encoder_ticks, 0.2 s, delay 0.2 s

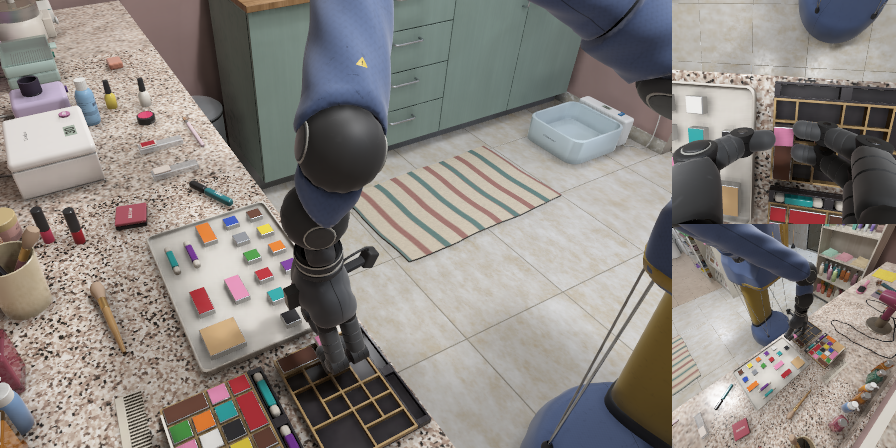R joints -43 134 27 117 -62 20 71, 633 -433 32, -11 -7 -99, 24 97 -10, 18, tips 0 -22 159, 15 19 160, -15 19 160. Torso joints 536. Base. Camera 966 -56 667, -53 -56 -64, -73 69 0
1558,3575,2356,3377,1348,2271,2854,18,0,-22,159,15,19,160,-15,19,160,536,0,0,2048

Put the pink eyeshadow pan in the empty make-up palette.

1549,3571,2360,3376,1346,2263,2853,4,0,-15,156,15,15,158,-15,15,158,537,0,0,2048
